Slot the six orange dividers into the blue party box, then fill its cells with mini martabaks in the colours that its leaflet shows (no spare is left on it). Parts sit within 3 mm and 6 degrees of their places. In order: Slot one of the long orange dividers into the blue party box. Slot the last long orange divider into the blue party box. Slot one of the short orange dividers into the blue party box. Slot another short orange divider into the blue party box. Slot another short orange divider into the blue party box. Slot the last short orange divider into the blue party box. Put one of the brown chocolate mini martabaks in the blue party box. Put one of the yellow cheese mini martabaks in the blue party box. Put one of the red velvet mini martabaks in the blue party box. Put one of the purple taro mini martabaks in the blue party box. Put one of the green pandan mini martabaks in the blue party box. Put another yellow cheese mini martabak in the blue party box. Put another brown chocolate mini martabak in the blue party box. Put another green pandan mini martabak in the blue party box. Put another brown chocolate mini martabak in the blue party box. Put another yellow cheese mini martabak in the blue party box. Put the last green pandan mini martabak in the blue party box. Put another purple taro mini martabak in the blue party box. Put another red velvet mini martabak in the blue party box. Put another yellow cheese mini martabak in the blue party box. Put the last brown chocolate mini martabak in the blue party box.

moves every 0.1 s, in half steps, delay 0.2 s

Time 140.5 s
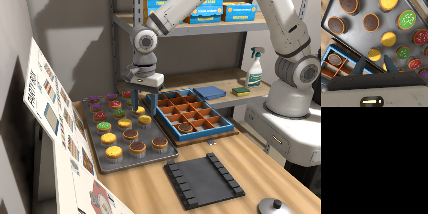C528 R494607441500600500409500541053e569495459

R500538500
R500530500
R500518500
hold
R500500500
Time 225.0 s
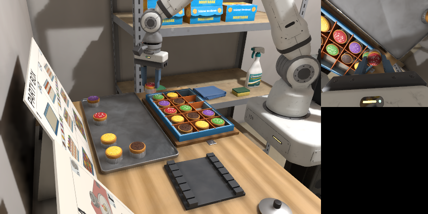C528 R504601480499600500409499541041e580488475

R612502460
R610506461
R606510463
R591518468499498498500
R570526475
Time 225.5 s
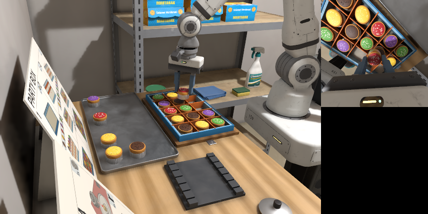C528 R533602469499600501409499541041e602480472

R539534488
R513538496
R500526500
hold
hold
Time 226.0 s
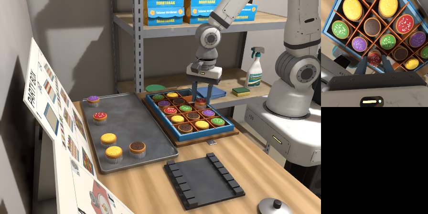C528 R543610466500600500409500540041e602480471

hold
hold
R500508500
R499514498
R497512499
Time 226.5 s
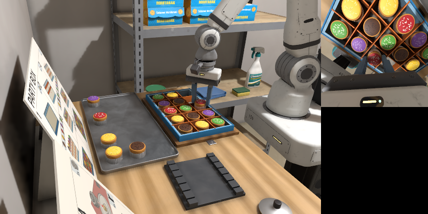C528 R543611466500600500409500540041e601480471

R500506500500500500512
hold
hold
hold
R500496500
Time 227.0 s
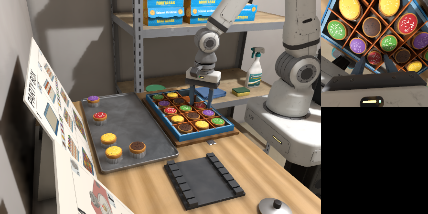C528 R543613466500600500409500540053e600480471

R496482497
R489468492
R464466475
R437472457
R417480442
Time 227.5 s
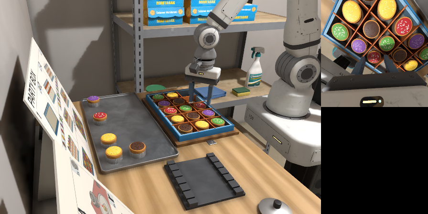C528 R537607463500600500409500540053e602480470

R409486435
R406490432
R403494431
R403496431
R403498431
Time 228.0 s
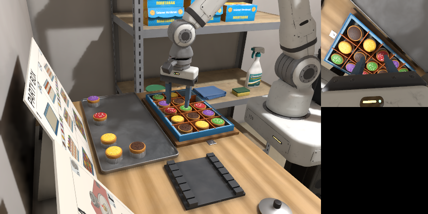C528 R516604447500600501409500540053e585486463

R405500430
R405500430
R405502430
R404506433
R406510434
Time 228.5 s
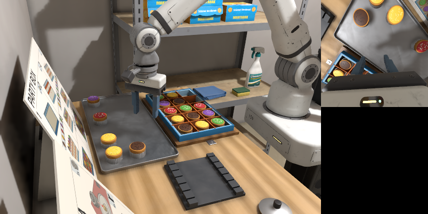C528 R490604428501600500409500540053e566498453

R413510438
R432512450
R453512467
R477506484
hold
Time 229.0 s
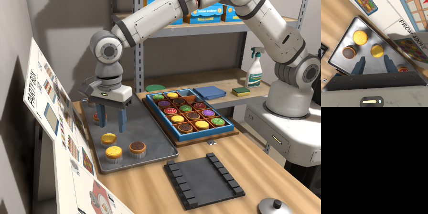C528 R470607414501600500408501540053e551515445

hold
R500500500500502500500
hold
hold
R500514504
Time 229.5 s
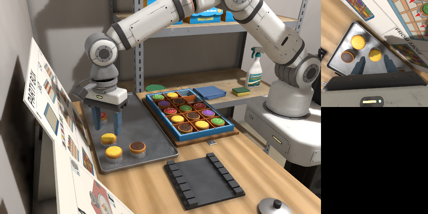C528 R469607413501600500409500541053e551516444

R500530509
R499536507
R499530503
R500520500
hold
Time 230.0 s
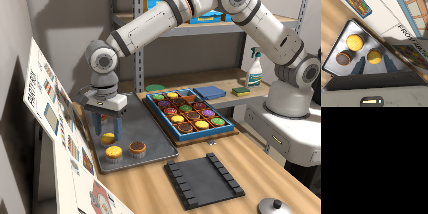C528 R469613414501600500409500541053e549518444

hold
R502498499498500501489
hold
hold
hold
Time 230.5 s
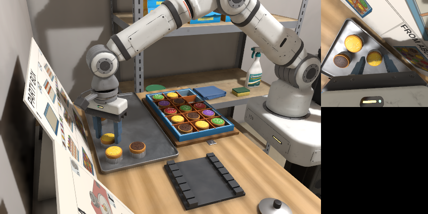C528 R469615414500600499409500541049e549518444

hold
hold
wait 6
R500480500
R501460502
R508448507
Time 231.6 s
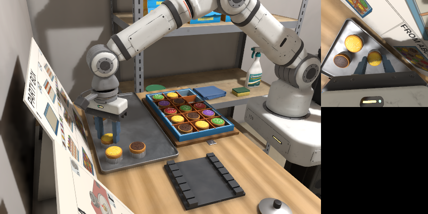C528 R469614414500600499409501541042e549517445

R518450518
R541462540
R564476560
R579484573
R582490578
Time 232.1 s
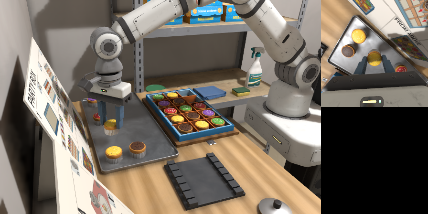C528 R477603422500600499409500541042e558506450

R584494579
R584496579502500499500
R584496579
R584498579
R585500581
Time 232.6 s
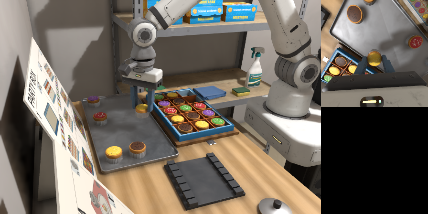C528 R499601443500600500409500541042e575491461

R584500579
R583502580
R583504580
R584508579
R581510577
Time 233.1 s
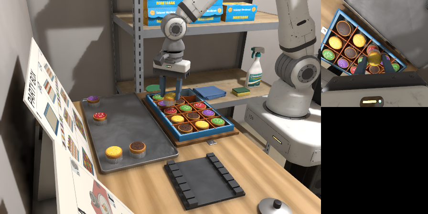C528 R519602462500600500409500541042e592482470

R569516567
R554524552
R529532528
R509536509
R500526500
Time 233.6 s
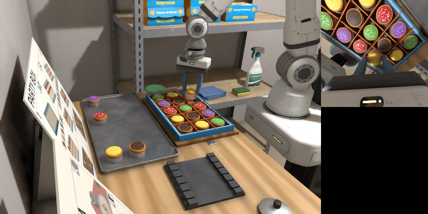C528 R537607480500600500409500541042e601480475

R500510500
hold
hold
R498506501
R500512500
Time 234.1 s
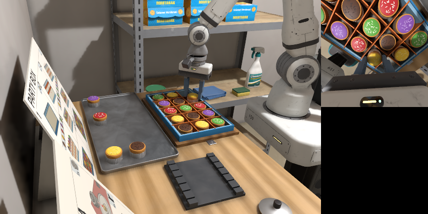C528 R537611480500600500409500541042e598481475

R500512500
R500506500500498500511
hold
hold
hold
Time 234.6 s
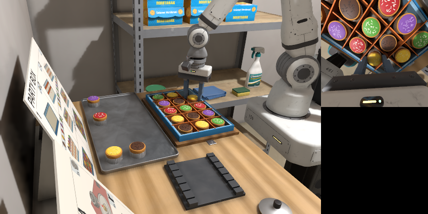C528 R537613480500600500409500540042e596481475

R500496500
R499482498
R493468490
R478466464
R461472437
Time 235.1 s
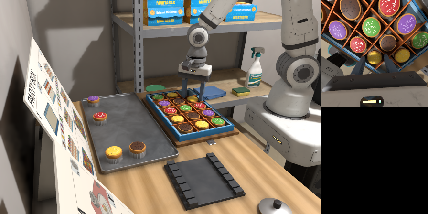C528 R537609479500600500409500541053e598481474

R447480417
R440486407
R437490401
R437494400
R437496401
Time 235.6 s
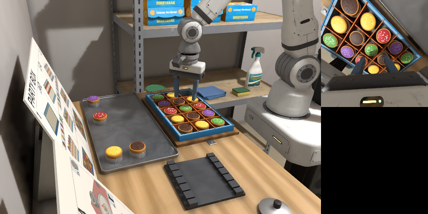C528 R523604457500600501409500540053e592483468

R437498401
R437500401
R437500400
R437502400
R437506401
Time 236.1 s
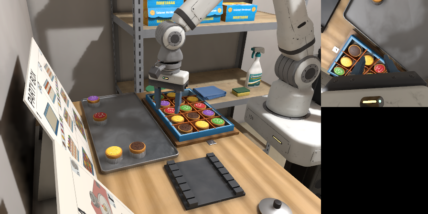C528 R509603434500600501409500540053e578490456

R439510405
R443510412
R456512430
R470512452
R486508476
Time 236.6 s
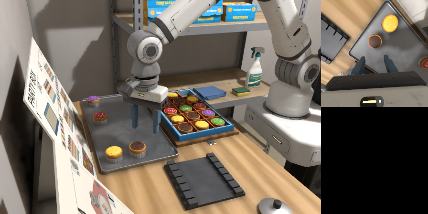C528 R492606407501600500408500540053e565502443

hold
hold
hold
hold
R500516500
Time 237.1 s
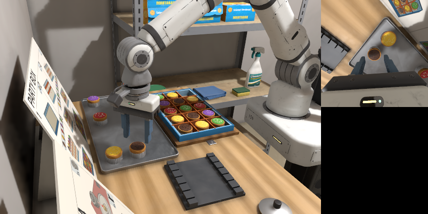C528 R491607404500600500409500540053e564504442

R500530500
R502536499
R502530499
R500520500
hold
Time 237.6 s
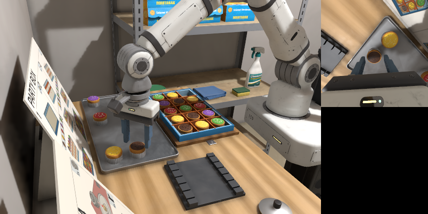C528 R491613404500600500409500540053e561506440

R500500500
R500498500500500500489
hold
R500500500
hold
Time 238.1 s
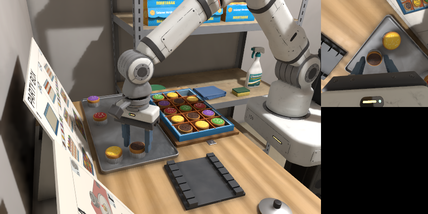C528 R490614404500600500409500540053e561507440

hold
R500500500500500500497
hold
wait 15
R500482500
R501464502
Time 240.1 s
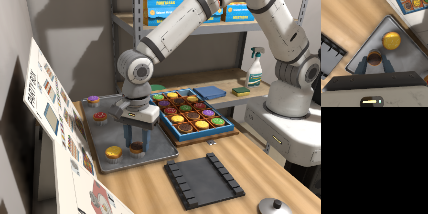C528 R490614404500600500409500540041e561507440

R503450507
R509450518
R521462543
R534476570
R542484588
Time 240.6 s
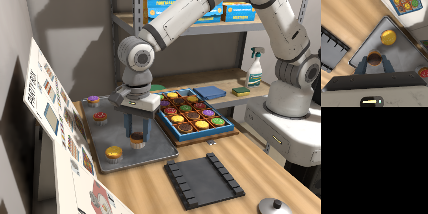C528 R492605406500600500408500540041e566501444

R545490594
R547492597
R547494599
R549496598
R548498597
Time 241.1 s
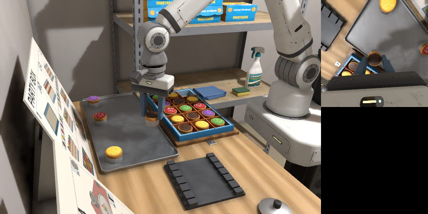C528 R503601431500600500409500540041e578490457

R547498597
R547500597
R547500597
R547502597
R547504597
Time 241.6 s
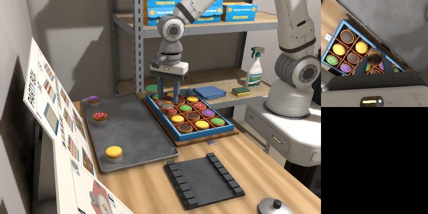C528 R515601457500600500409500540041e589484468

R547506599
R545508598
R543510595
R537516578
R528524558
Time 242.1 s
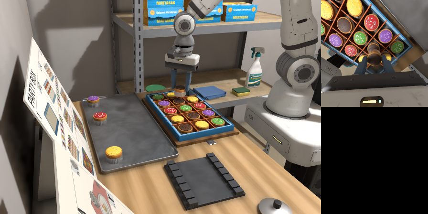C528 R528603485500600499409500540041e597481476

R515532531
R503536512
R501524502
R500508500500500500500
hold
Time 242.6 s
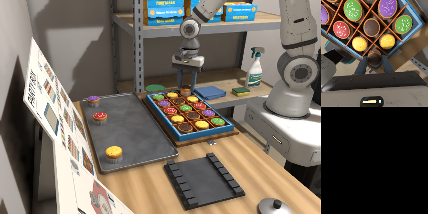C528 R532610493500600500409500540041e593482480

hold
R498506501
R500512500
R500512500
R500506500500500500512
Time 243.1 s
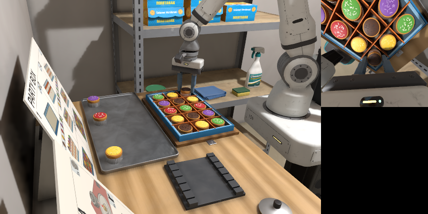C528 R532611493500600500409500540041e592483480

hold
hold
hold
R500496500
R500482500500502500500
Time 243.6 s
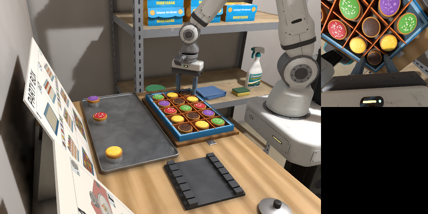C528 R532613493500600500409500540053e591483480

R500462500500504500500
R501436497500514500500
R501416493500526500500
R499404485500534500500
R498398477500540500500
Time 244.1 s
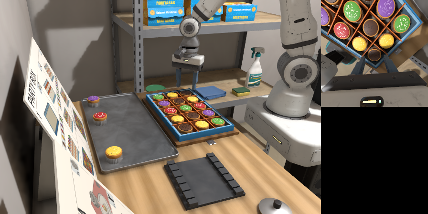C528 R532603493500600500412500547053e601480478

R499400465500546500500
R498406454500548500500
R498418439500546500500
R498430426499544498500
R498446417499540498500
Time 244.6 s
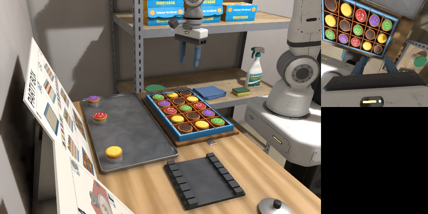C528 R532575482499600500440499580053e617477473

R495464416500534500500
R495482429500524500500
R498492450498514501500
R499500474497506499500
hold
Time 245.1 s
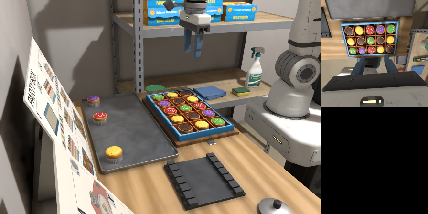C528 R531566463500600501464499593053e620477472

hold
hold
hold
hold
hold
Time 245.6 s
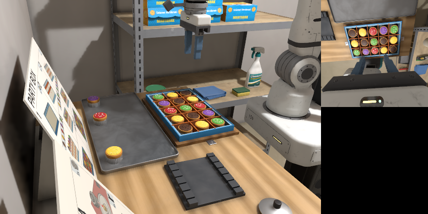C528 R531566462500600500464500593053e619477472

hold
hold
hold
hold
hold
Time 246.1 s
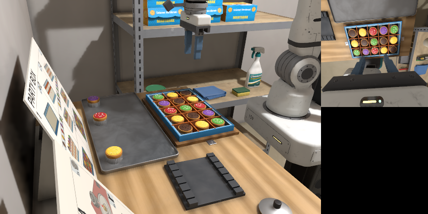C528 R531566462500600500464500593053e619477472

hold
hold
hold
hold
hold
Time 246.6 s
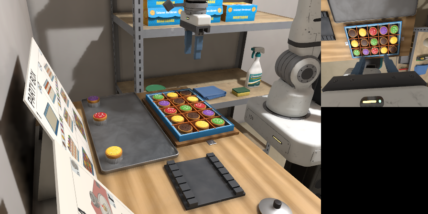C528 R531566462500600500464500593053e619477472

done
